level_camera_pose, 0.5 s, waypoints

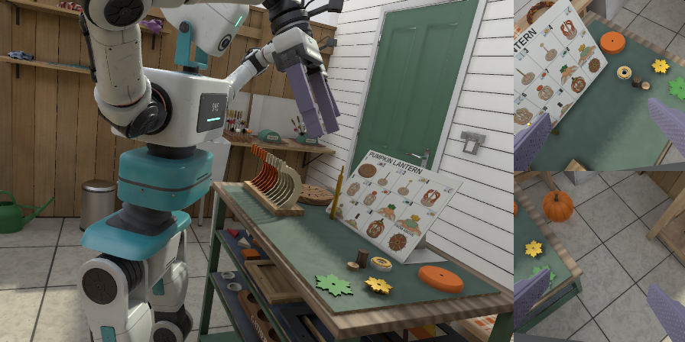R 131 59 639, 46 87 -20, -39 0 -92, 128. L 244 57 1125, 52 83 -22, -39 0 -92, 128. Base. Camera 459, 4 24 97, 99 -16 0
R533515410546587480461500408128 L561514531552583478461500408128 B500500500

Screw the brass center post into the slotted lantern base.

L568524541540591489473500404088
